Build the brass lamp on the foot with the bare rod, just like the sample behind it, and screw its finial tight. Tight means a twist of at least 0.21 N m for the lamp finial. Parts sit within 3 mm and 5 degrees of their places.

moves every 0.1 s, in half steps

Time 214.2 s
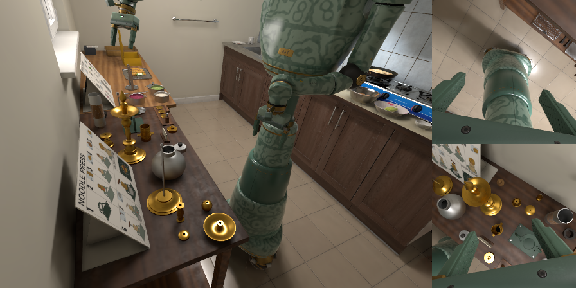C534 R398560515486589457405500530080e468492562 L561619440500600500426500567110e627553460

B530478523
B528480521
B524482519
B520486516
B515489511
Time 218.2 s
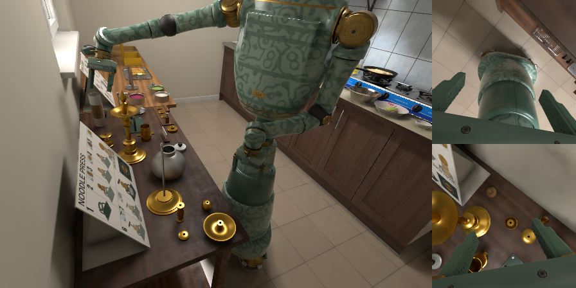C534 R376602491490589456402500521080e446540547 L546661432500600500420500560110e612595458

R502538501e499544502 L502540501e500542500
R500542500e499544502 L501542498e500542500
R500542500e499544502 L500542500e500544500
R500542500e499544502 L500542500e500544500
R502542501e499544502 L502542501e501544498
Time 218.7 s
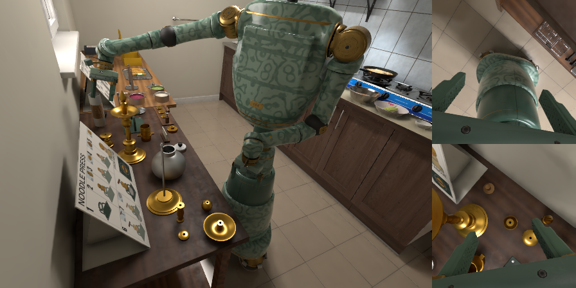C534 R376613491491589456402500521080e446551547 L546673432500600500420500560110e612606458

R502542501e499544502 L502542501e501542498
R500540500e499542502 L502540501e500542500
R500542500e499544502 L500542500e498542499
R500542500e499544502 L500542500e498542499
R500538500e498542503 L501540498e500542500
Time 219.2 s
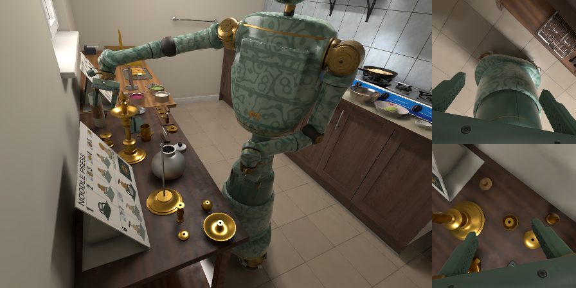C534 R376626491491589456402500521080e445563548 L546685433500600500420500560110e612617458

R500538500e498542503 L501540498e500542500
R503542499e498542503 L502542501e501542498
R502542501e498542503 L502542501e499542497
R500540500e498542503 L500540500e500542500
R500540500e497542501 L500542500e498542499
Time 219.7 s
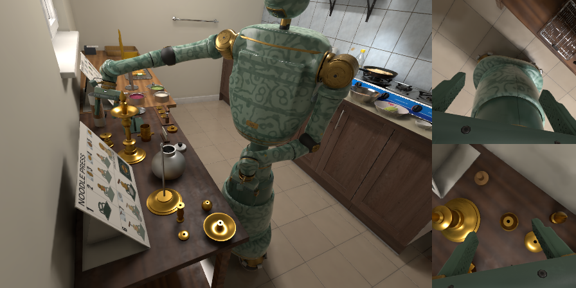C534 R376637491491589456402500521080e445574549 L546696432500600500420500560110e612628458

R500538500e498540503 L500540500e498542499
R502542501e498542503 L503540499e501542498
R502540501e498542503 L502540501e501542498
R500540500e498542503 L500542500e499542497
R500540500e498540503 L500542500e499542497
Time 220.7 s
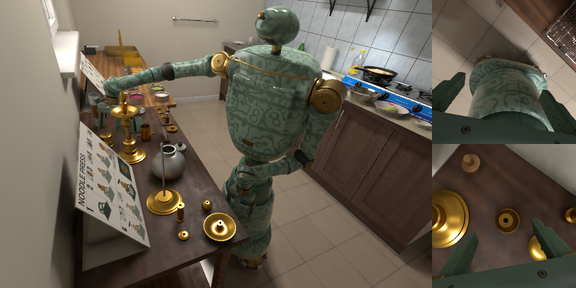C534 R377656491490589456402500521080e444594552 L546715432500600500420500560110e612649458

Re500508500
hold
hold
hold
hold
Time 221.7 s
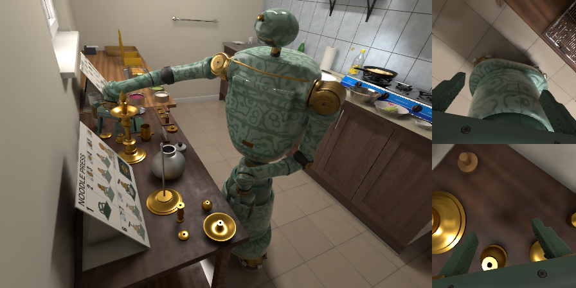C534 R376660489491589455402500521080e443598548 L546716432500600500420500560110e612650457

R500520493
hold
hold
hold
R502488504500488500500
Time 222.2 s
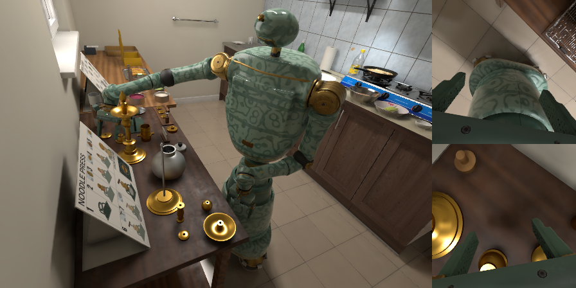C534 R376663488491589455402500521080e443600546 L546716432500600500420500560110e612650457

R505478508500476500500
R508474510500470500500
R513478513500466500500
R513480517500464500500
R515484521500464500500
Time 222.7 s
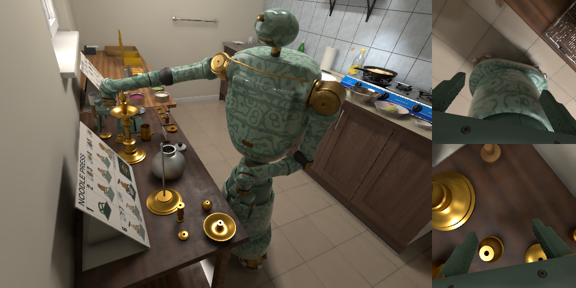C534 R378657491504589455400500491080e442598545 L546716432500600500420500560110e612650457

R518488525500464500500
R518492528500464500500
R519496530501464498500
R521498531501464498500
R521500531500464500500
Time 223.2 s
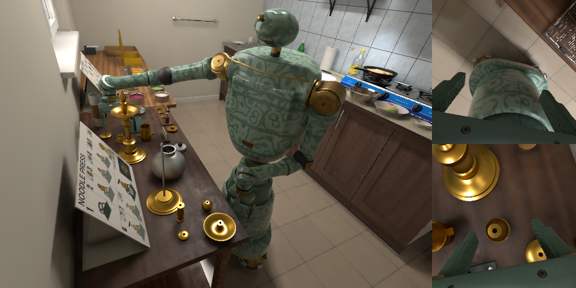C534 R382656498517589458408500462080e442597543 L546716432500600500420500560110e612650457

R520508529500466500500
R518528513501476498500
R515546498501488498500
R510536492
hold
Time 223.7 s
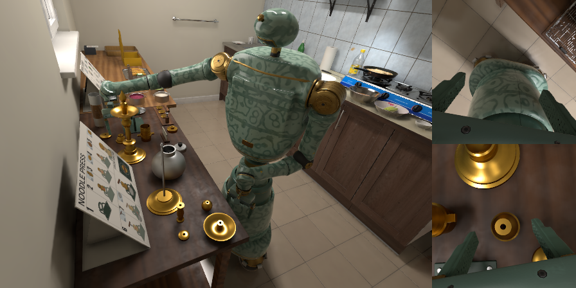C534 R386663501525589462416500446080e442600540 L546716432500600500420500560110e612650457

hold
hold
R503518495
R508538491
R509540489
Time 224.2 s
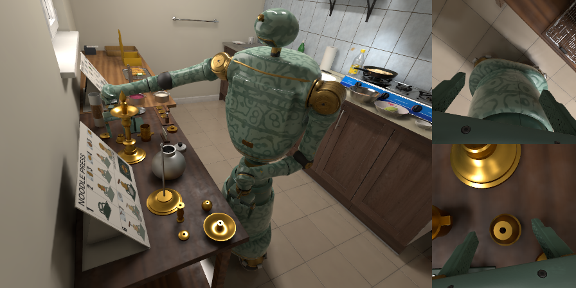C534 R387667500525589462416500446080e442602539 L546716432500600500420500560110e612650457

R508532491
R507526493
R506522494
R503512495
hold
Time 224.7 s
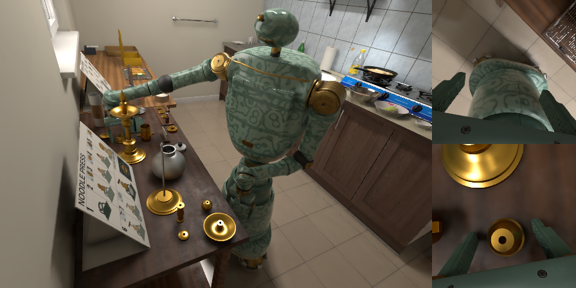C534 R389674498525589462416500446080e443605536 L546716432500600500420500560110e612650457

R500500500
R500500500500500500462
R500500500
hold
hold
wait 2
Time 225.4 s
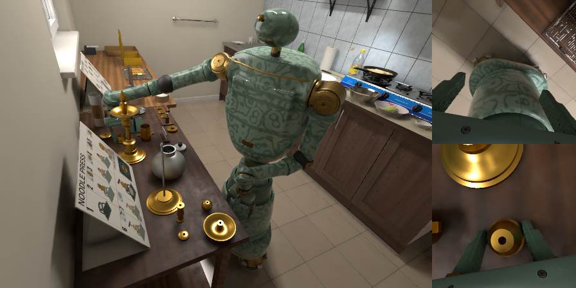C534 R389674498525589462416500446053e443605535 L546716432500600500420500560110e612650457

R500468500500502500500
R500436500500504500500
R500408500499508502500
R500394500499514502500
R498386499498520499500e499438556
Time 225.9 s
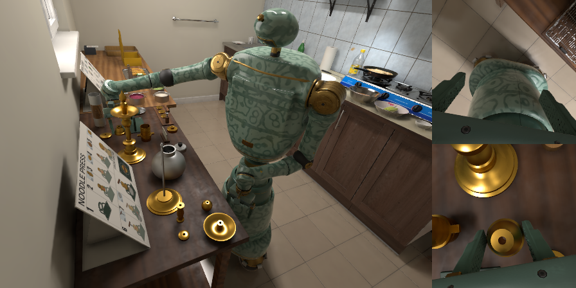C534 R388658498521590461413500451054e443598547 L546716432500600500420500560110e612650457

R498384499498522499500
R498384499498524499500
R499384497498524499500
R498382496498524499500
R498382496500524500500
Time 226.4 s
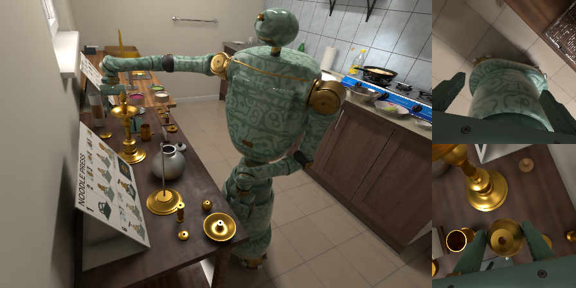C534 R388629497513589457404500471054e444583557 L546716432500600500420500560110e612650457

R498382499500526500500
R498384499497526501500
R500384496497524501500
R506386490500526500500
R516396474500528500500
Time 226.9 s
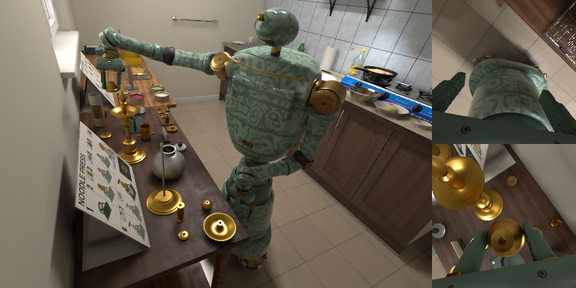C534 R388600497503589455400500494054e443575559 L546716432500600500420500560110e612650457

R528406458499530502500
R545428438499532502500
R557450427500532500500
R565472418498528499500
R567486414498524499500
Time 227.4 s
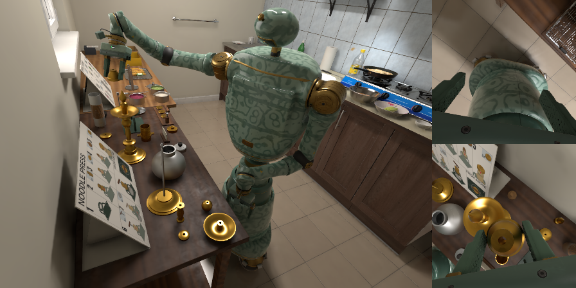C534 R399584481490589457402499522054e441575553 L546716432500600500420500560110e612650457

R567496414498524499500
R567496414497524501500
R568496415497524501500
R568496415498524499500
R567496417498524499500
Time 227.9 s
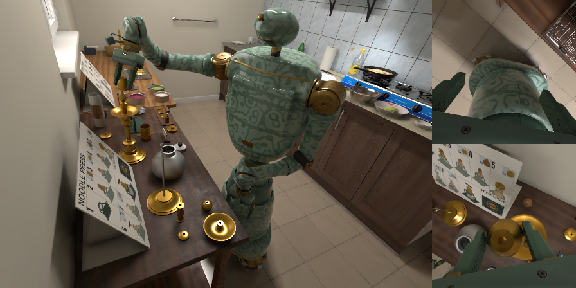C534 R415584460481589459409499541054e436577539 L546716432500600500420500560110e612650457

R567496417500522500500
R567496417500522500500
R568496415498524499500
R568496415497524501500e503480403
R567496417499524502500e510478400
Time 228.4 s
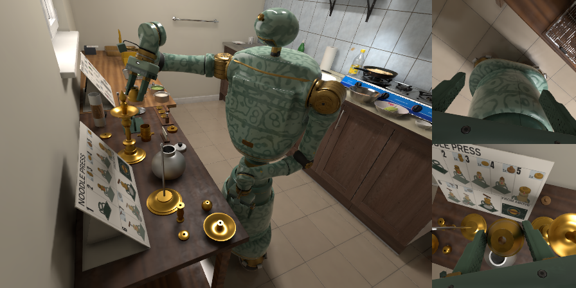C534 R434584436472589464421500561054e435573516 L546716432500600500420500560110e612650457

R567496417500524500500
R569496418498524499500
R569498418498524499500
R568504420497524501500
R565516420497522501500e545486408
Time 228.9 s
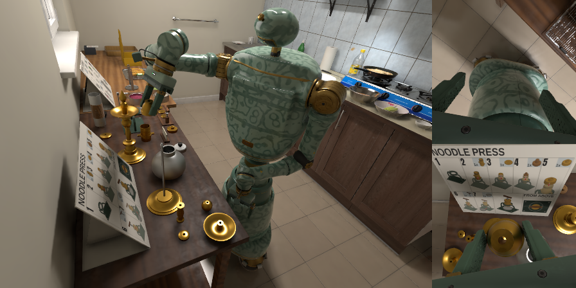C534 R452585414464589472437499578054e442563490 L546716432500600500420500560110e612650457

R561532427498520499500
R543550449498514499500
R523556474498508499500 L500498500
R509540494
hold
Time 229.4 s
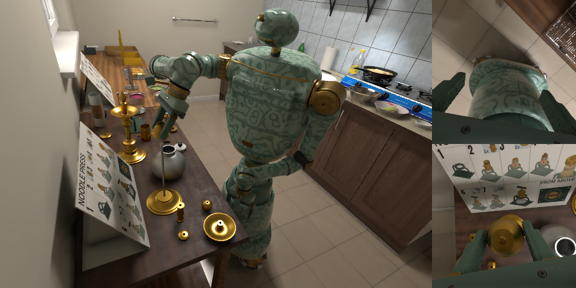C534 R462596402462589476446500584054e450567477 L546716432500600500420500560110e612650457

R502498501500500500500
hold
R502498501
R502510501
R502522501
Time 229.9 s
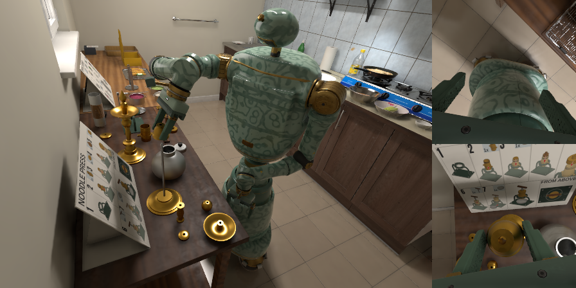C534 R462597402462589476446500584054e450568477 L546716432500600500420500560110e612650457

R503524502
R502518501e500522500
R502516501
R502514501
R503514502
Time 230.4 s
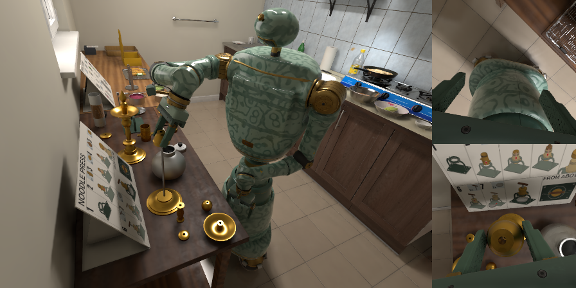C534 R462603402462589476446500584054e449573477 L546716432500600500420500560110e612650457

R502512501
R502506501
hold
hold
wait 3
R501494503
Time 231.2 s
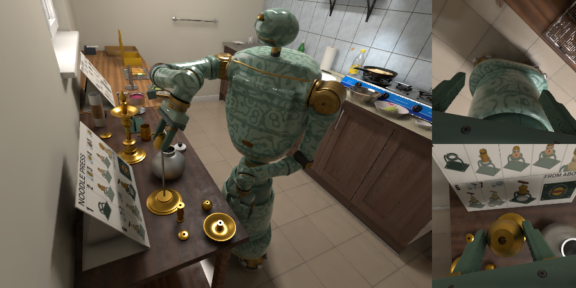C534 R462606402462589476446500584054e449574477 L546716432500600500420500560110e612650457

hold
hold
hold
R502504501
R502512501
R502516501
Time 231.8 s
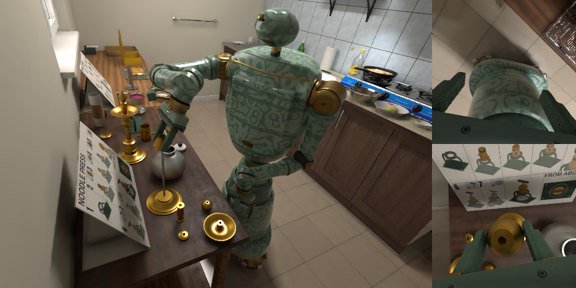C534 R462608402462589476446500584054e449575477 L546716432500600500420500560110e612650457

R502512501
hold
R502500501
hold
R502496501
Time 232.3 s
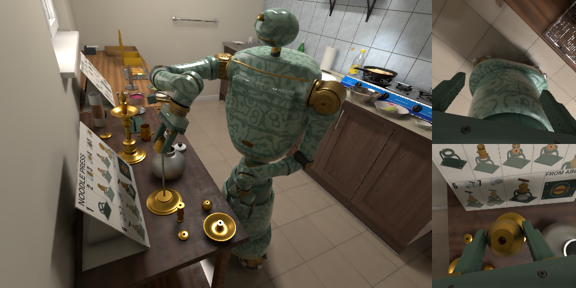C534 R462609402462589476446500584054e449577477 L546716432500600500420500560110e612650457

R502496501498500503508
R502502501492500514500
R501510503485500524500
R503518502481500531500
R503524502482500529500
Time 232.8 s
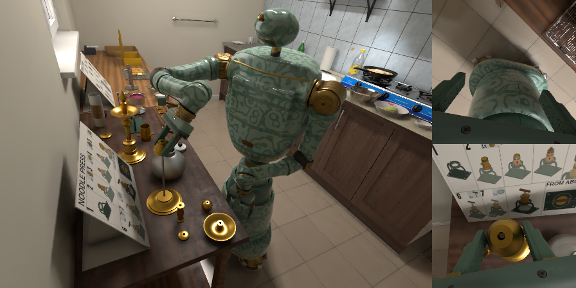C534 R462612402449580468446500584054e449579478 L546716432500600500420500560110e612650457

R503528502493500512500
R502526501502500497500
R502516501504500493500
hold
hold
hold
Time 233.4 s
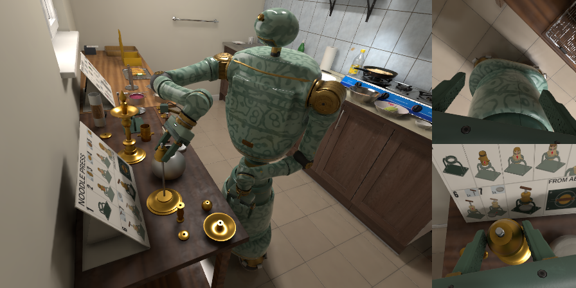C534 R462618402447578466446500584054e449583479 L546716432500600500420500560110e612650457

R502522501500500500490
R502550501
R503570502
R503574502
R503578502
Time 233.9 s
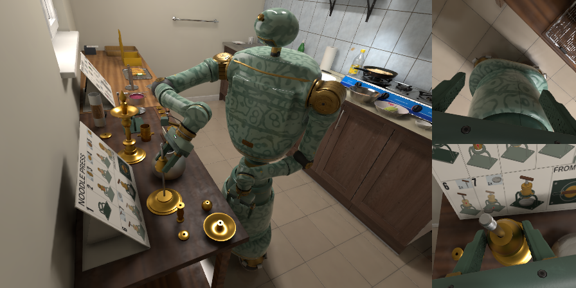C534 R462631402447578467447500585053e450591480 L546716432500600500420500560110e612650457

R503580502
R503582502
R503580502
R502578504
R502574504
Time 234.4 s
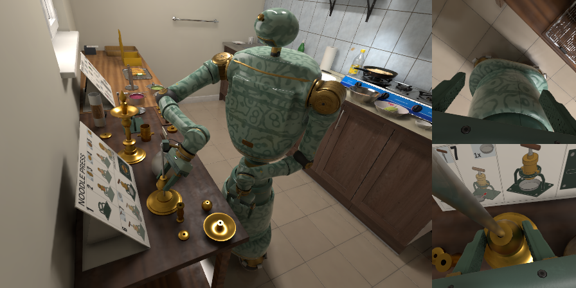C534 R462653402447578467447500585053e454603482 L546716432500600500420500560110e612650457

R503560502
R503540502
R503526502
R502516504
R502506504
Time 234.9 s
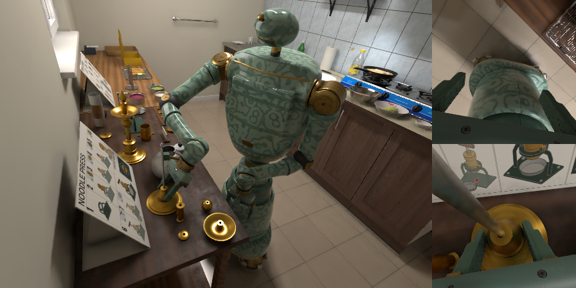C534 R462664402447577466446500584053e456608482 L546716432500600500420500560110e612650457

R502502504500500500519
hold
hold
hold
hold
hold
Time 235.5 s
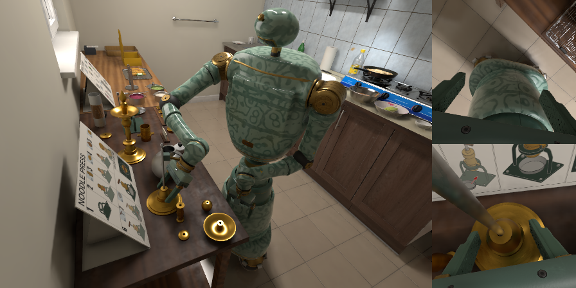C534 R462665402447577466446500584072e456608483 L546716432500600500420500560110e612650457

R519468512
R534436521500500500512e488482500
R534410521e484468495
R524398515
R513388506
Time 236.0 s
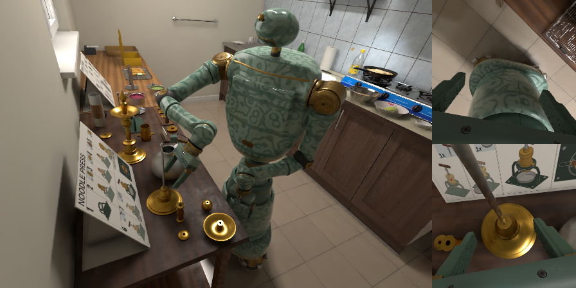C534 R469645406447577466446500584084e453603482 L546716432500600500420500560110e612650457

R503384502
R500382500
R500384500
R501384498
R500382500
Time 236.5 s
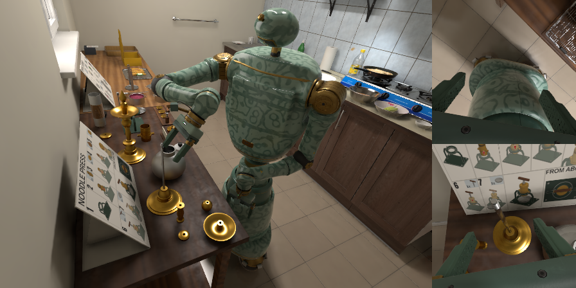C534 R469615406447577466446500584084e450587478 L546716432500600500420500560110e612650457

R499382502e494392491
R495384504e494384501
R484390514501502498500e494388517
R472396527e488400539
R454414549502504497500e479430557
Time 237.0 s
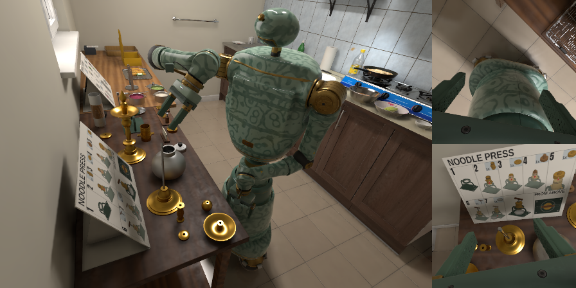C534 R465586410447578467447500585084e448559481 L546716432500600500420500560110e612650457

R439440566502506497500e466466575
R427466577502506497500e462494585
R420486580503506495500
R418494584503506495500
R420502585503506495500
